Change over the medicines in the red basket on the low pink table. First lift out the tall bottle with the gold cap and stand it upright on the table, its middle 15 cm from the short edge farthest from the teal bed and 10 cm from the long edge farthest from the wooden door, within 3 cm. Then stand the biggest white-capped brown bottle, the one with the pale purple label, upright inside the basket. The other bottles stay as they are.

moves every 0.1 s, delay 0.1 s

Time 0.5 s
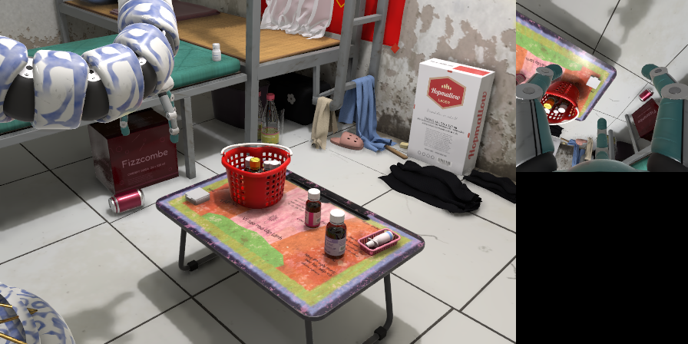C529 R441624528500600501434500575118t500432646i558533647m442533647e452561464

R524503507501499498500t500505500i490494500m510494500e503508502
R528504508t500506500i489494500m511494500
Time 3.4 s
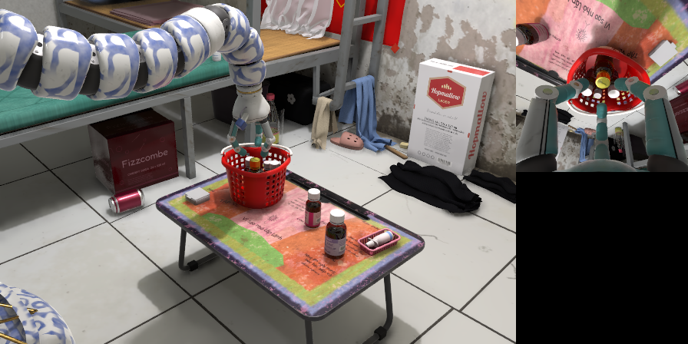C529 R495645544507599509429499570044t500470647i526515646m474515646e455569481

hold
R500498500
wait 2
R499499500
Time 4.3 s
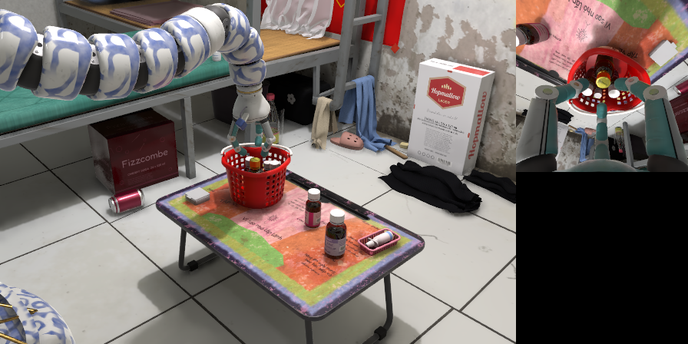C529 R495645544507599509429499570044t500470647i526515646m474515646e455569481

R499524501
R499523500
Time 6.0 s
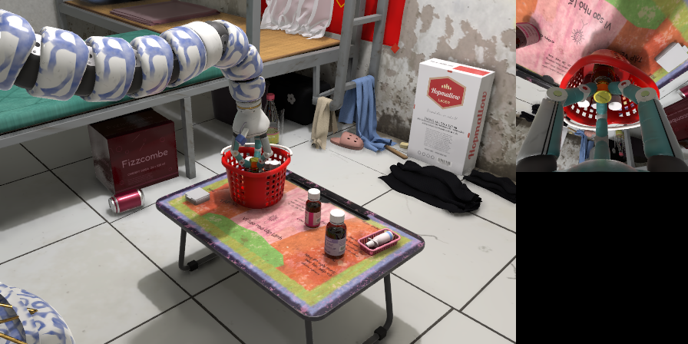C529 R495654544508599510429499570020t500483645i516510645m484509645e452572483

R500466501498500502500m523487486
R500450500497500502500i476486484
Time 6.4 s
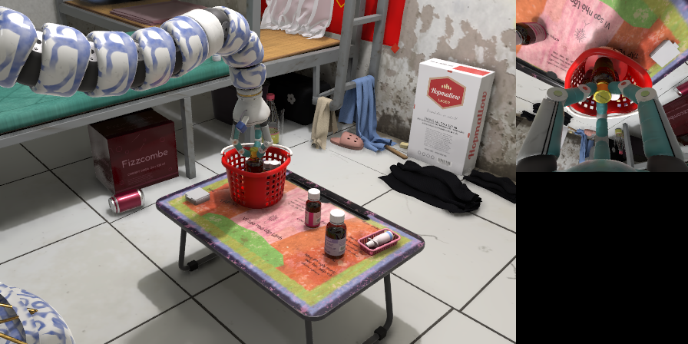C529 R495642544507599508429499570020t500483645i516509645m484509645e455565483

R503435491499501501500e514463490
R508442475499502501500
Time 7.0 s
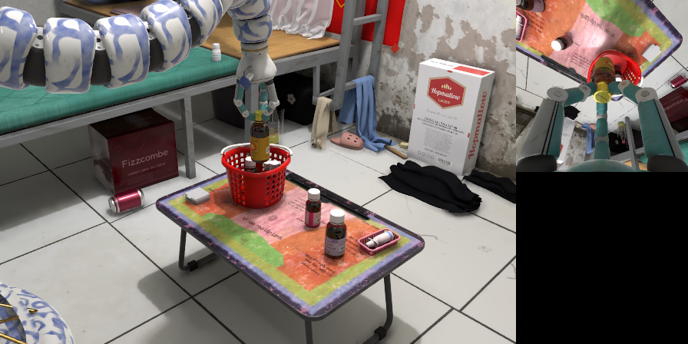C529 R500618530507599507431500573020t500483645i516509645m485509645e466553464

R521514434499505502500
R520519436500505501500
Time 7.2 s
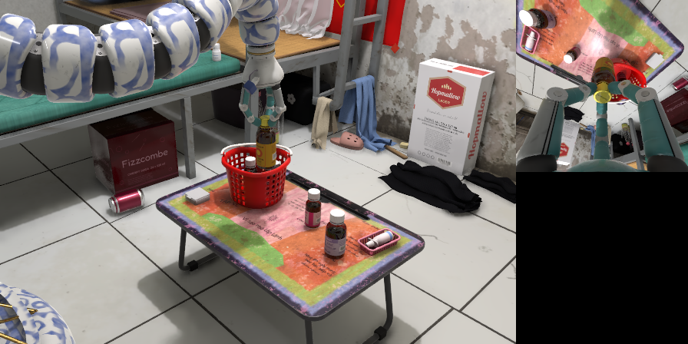C529 R504620517507600506434500575020t500483645i516509645m485509645e470554454

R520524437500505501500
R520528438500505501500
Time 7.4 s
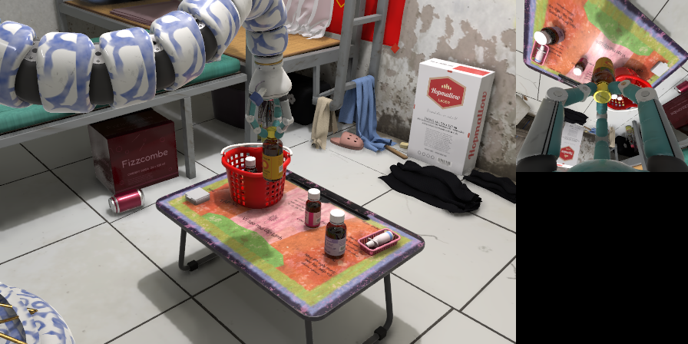C529 R507623509507600506436500577020t500483645i516509645m485509645e473556443

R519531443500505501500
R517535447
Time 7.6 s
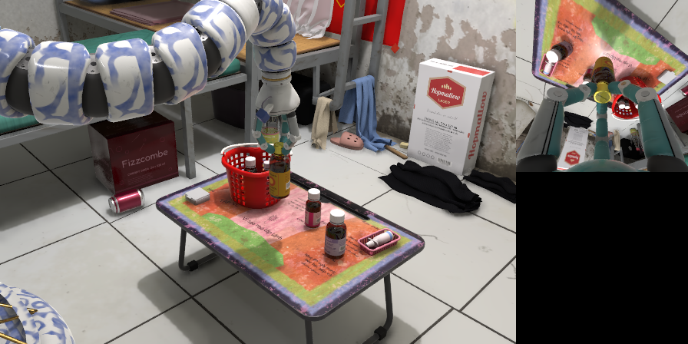C529 R511629496506600506439499579020t500483645i516509645m485509645e474559435

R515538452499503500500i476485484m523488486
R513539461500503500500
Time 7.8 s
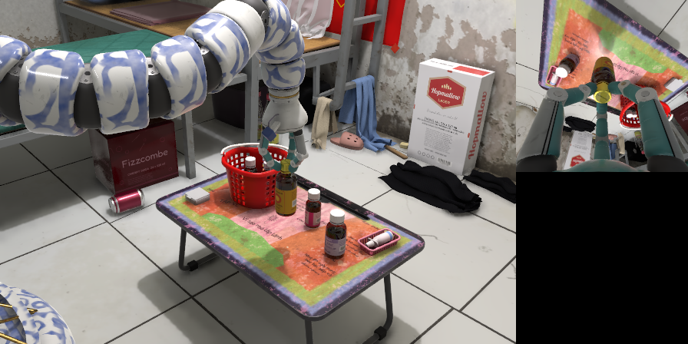C529 R514634490506600506440499580020t500483645i516509645m485509645e474563428

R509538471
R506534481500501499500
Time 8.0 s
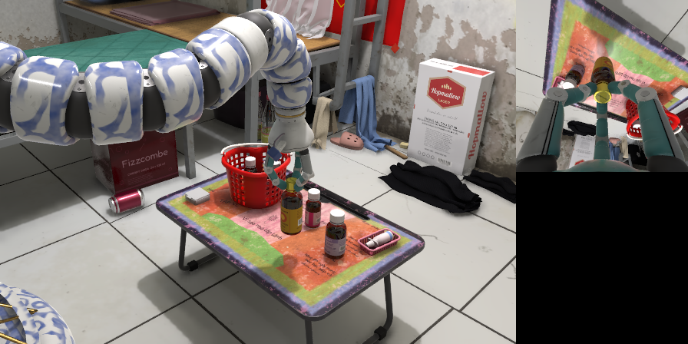C529 R516641483506600506441499581020t500483645i517509645m485509645e474566425

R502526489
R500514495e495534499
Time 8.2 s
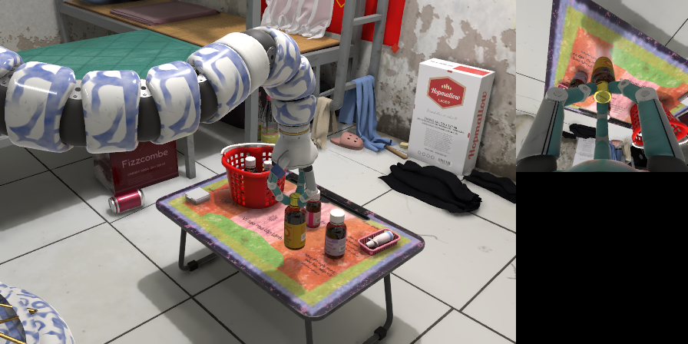C529 R517647480506600506441499581020t500483645i517509645m485509645e473570424

hold
hold
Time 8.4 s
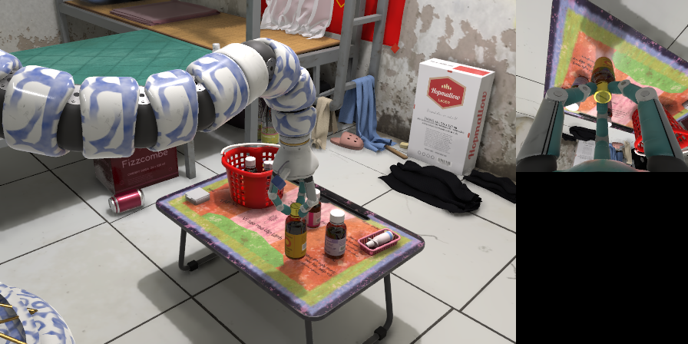C529 R516650479506600505441499581020t500483645i517509645m485509645e472574423

R503495501
hold
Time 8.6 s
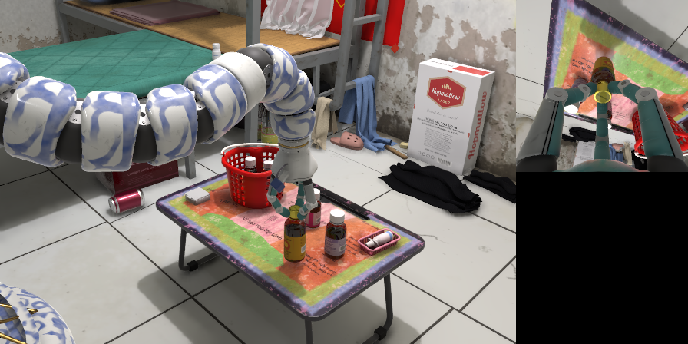C529 R517650480506600505441499581020t500483645i517509646m485509645e472577424

R500498499
R499499500
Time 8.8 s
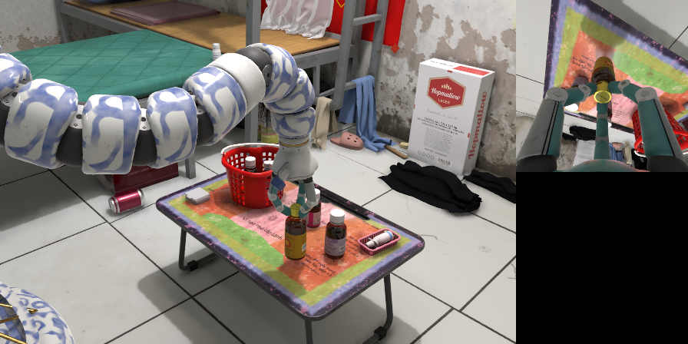C529 R517650479506600505441499581020t500483645i517509645m485509645e472577423

R500504500
R500510499499500501500
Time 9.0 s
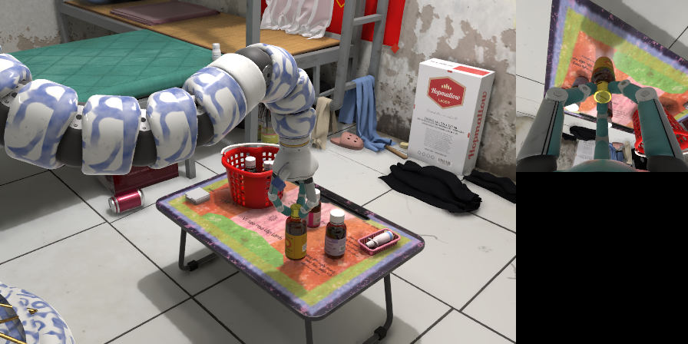C529 R517650479506600505442499581020t500483645i517509645m485509645e472577424

R500514499
R500514499i475486483
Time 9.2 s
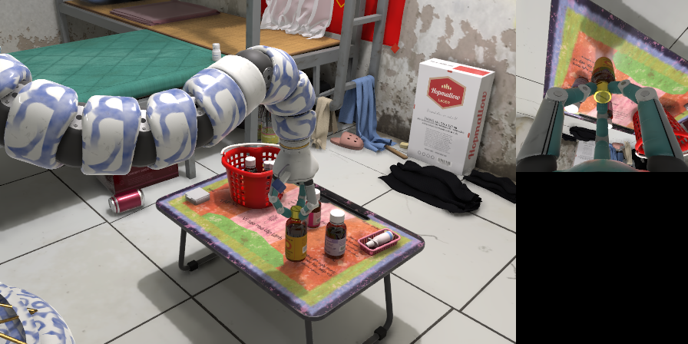C529 R517652479506600505442499581020t500483645i517509646m485509645e472578424

R500509500
hold
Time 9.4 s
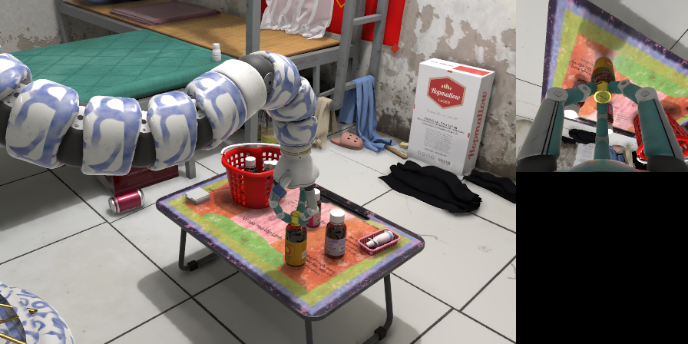C529 R517655479505600504442499581020t500483645i516509645m485509645e471579425

R499500501
hold
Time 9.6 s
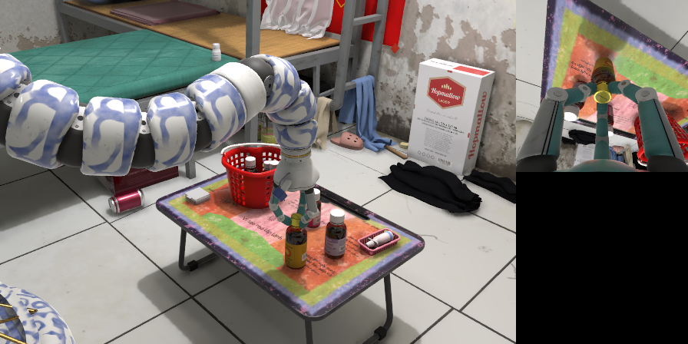C529 R517655479505600504442499581020t500483645i516509645m485509645e471579425

hold
hold
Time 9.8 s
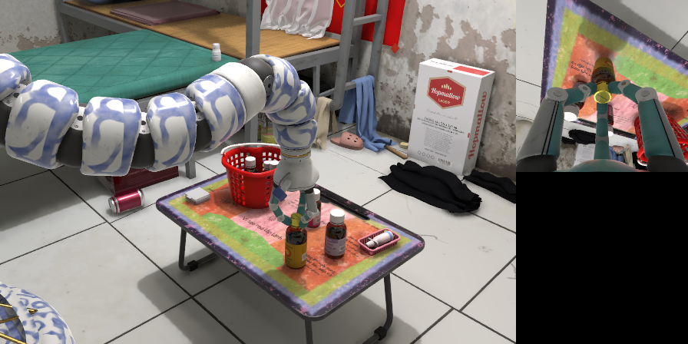C529 R517655479505600504442500581020t500483645i516509645m485509645e471579425

Rt500511495i484491492m514492493
Rt500502499i497498499m503499499
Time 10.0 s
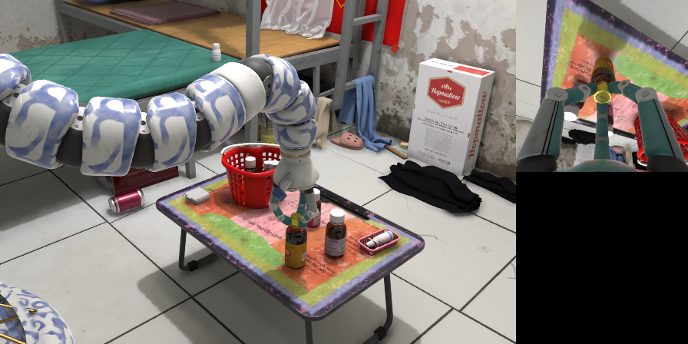C529 R517655479505600504442500581020t500483645i516509645m485509645e471579425

R500499500t500498500i501501500m499501500
Rt500497500i503502500m497502500
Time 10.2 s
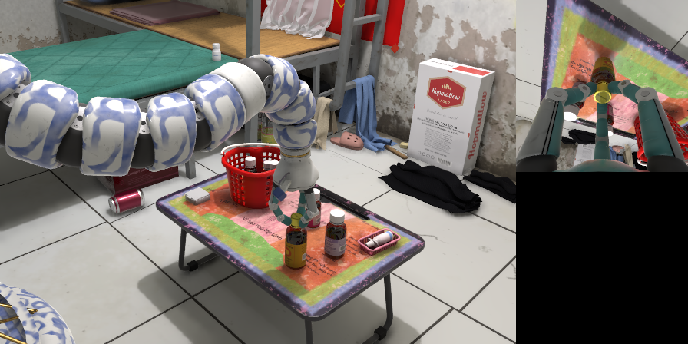C529 R517655479505600504442500581023t500481646i518510646m484510646e471579425

R499498500t500492500i506504500m493504500
R499496500t500487500i511507500m488507500
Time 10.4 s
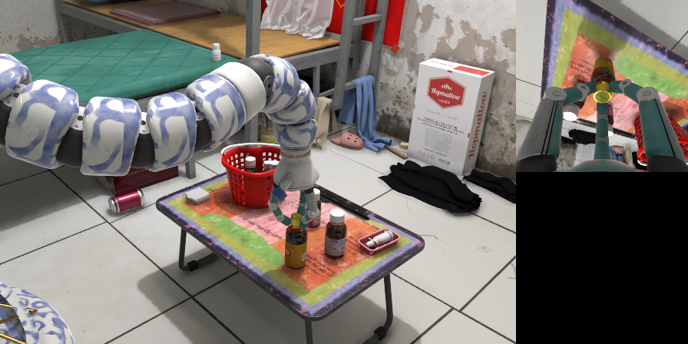C529 R517655479505600504442499581026t500480646i519511646m482511645e471579425

R499489500i508505501m491505501
R501480501t500494501
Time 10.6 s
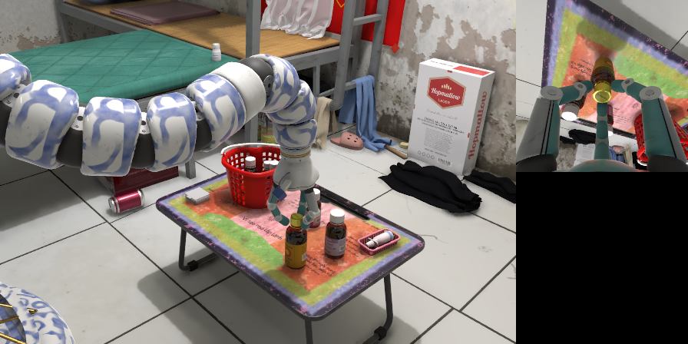C529 R517655479505600504442500581041t500471646i525514646m476514646e471579425

R506466503
R515458506501499499500
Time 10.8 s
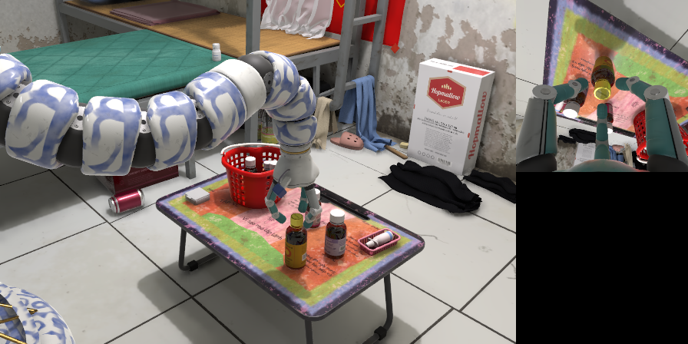C529 R517651479506600505441500581048t500468646i528516647m473516646e472577424

R530469511502498498500
R543488516503496498500
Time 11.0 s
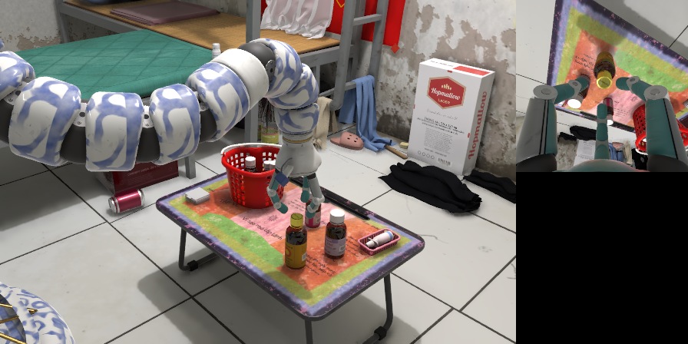C529 R520644480506600505441499581048t500468647i528516647m473516646e475573426

R545508518503495497500
R541517517503495496500
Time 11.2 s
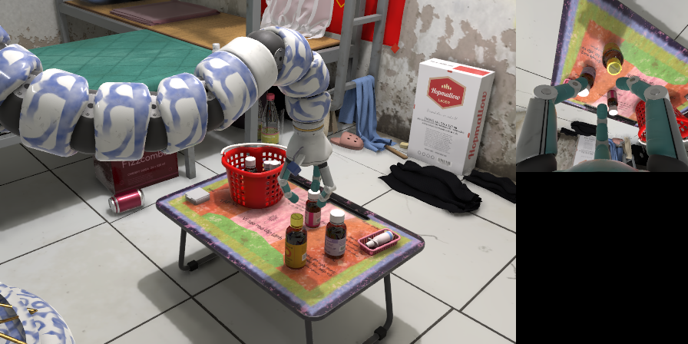C529 R530643484507599508438498579048t500468647i528516647m473516646e478572432

R530520512503496496500
R521517509503497496500
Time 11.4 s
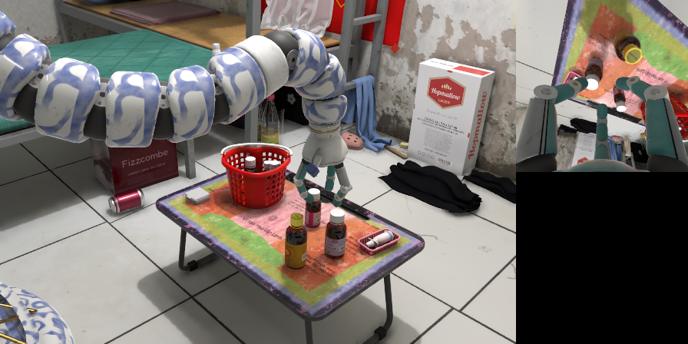C529 R535646486508599510437497577048t500468647i528516647m473516646e479573438

R512510504
hold
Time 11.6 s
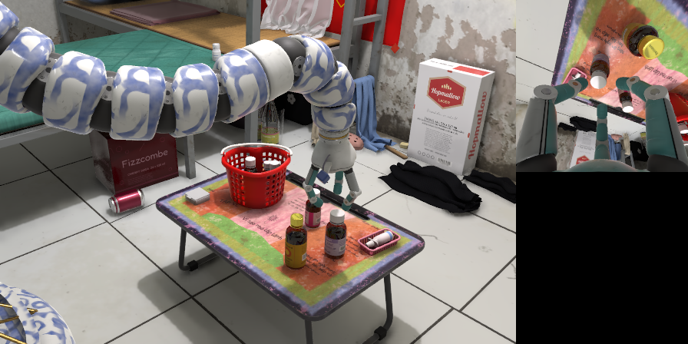C529 R539649487509599512436497576048t500468647i528516647m473516646e479573440

R501502500500499498500
hold
